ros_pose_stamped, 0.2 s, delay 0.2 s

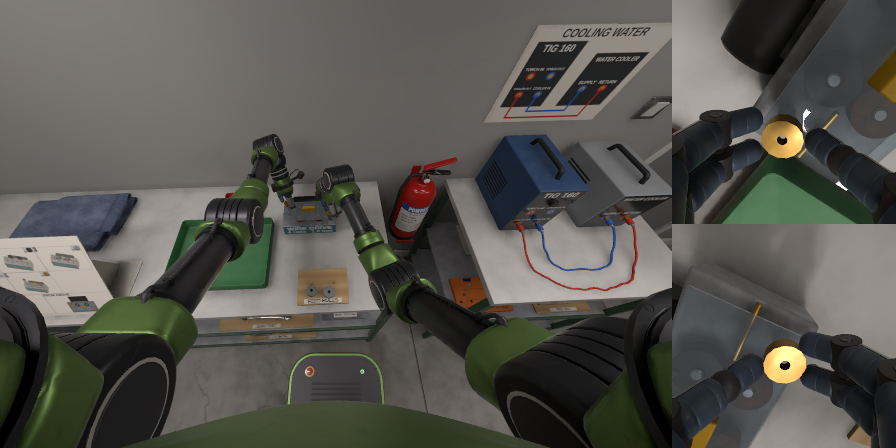R 650 25 960, -7 -4 -100, -81 -58 8, 22, tips 0 -21 143, 12 18 146, -12 17 145. L 695 190 962, 7 5 -100, -84 -54 -9, 27, tips 0 22 145, 12 -22 146, -12 -21 146. Base. Head 0 57. Camera 106 1 1724, 54 0 -84, 0 -100 0
right_pose: {position: {x: 0.6498, y: 0.0248, z: 0.9601}, orientation: {x: 0.888, y: -0.458, z: -0.022, w: 0.036}}
right_gripper: {position: 0.0220}
right_thumb: {thumb_x: 0.0000, thumb_y: -0.0212, thumb_z: 0.1428}
right_index: {index_x: 0.0115, index_y: 0.0184, index_z: 0.1459}
right_middle: {middle_x: -0.0115, middle_y: 0.0174, middle_z: 0.1447}
left_pose: {position: {x: 0.6950, y: 0.1901, z: 0.9615}, orientation: {x: -0.877, y: 0.479, z: -0.021, w: 0.038}}
left_gripper: {position: 0.0268}
left_thumb: {thumb_x: 0.0000, thumb_y: 0.0223, thumb_z: 0.1450}
left_index: {index_x: 0.0115, index_y: -0.0220, index_z: 0.1462}
left_middle: {middle_x: -0.0115, middle_y: -0.0211, middle_z: 0.1461}
base: {forward: 0.0000, left: 0.0000, turn_left: 0.000}
head: {pan: 0.001, tilt: 0.996}

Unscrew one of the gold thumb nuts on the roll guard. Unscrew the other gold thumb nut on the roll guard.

right_pose: {position: {x: 0.6496, y: 0.0249, z: 0.9599}, orientation: {x: 0.888, y: -0.458, z: -0.020, w: 0.038}}
right_gripper: {position: 0.0144}
right_thumb: {thumb_x: 0.0000, thumb_y: -0.0147, thumb_z: 0.1415}
right_index: {index_x: 0.0115, index_y: 0.0104, index_z: 0.1439}
right_middle: {middle_x: -0.0115, middle_y: 0.0124, middle_z: 0.1437}
left_pose: {position: {x: 0.6951, y: 0.1905, z: 0.9614}, orientation: {x: -0.877, y: 0.478, z: -0.020, w: 0.040}}
left_gripper: {position: 0.0214}
left_thumb: {thumb_x: 0.0000, thumb_y: 0.0195, thumb_z: 0.1450}
left_index: {index_x: 0.0115, index_y: -0.0185, index_z: 0.1462}
left_middle: {middle_x: -0.0115, middle_y: -0.0184, middle_z: 0.1461}
base: {forward: 0.0000, left: -0.0001, turn_left: 0.000}
head: {pan: -0.002, tilt: 0.994}
